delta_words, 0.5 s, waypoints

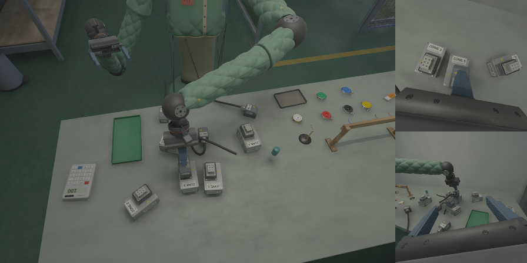R -335 607 711, 51 10 -85, -84 -17 -52, 110. L -52 737 338, 9 86 -50, -99 0 -17, 0. Camera 875, 0 85 53, 100 1 0

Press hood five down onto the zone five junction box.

R down 1 near 2 tipaway 0 L left 1 up 7 away 6 tipaway 1
